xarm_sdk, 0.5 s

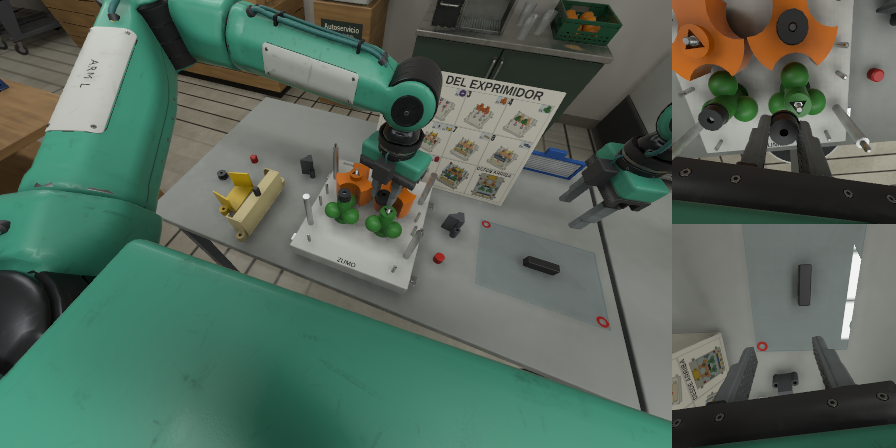R 541 -348 999, -1 0 -100, -100 -9 1, 59. L 452 26 1005, 0 1 -100, -35 -94 -1, 28. Base. Camera 122 20 1383, 51 17 -84, 32 -95 0
right.set_servo_cartesian([541.2, -347.7, 999.3, 179.7, 0.1, -85.1])
right.set_gripper_position(457)
left.set_servo_cartesian([452.3, 25.9, 1004.6, -179.5, 0.2, -20.5])
left.set_gripper_position(215)
base.move(0.0, 0.0, 0.0)

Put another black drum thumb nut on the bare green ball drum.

right.set_servo_cartesian([541.1, -347.2, 999.7, 179.7, 0.1, -85.0])
left.set_servo_cartesian([454.0, 7.2, 988.1, -179.9, 0.1, -14.1])
left.set_gripper_position(3)
base.move(0.1, -0.1, 0.0)
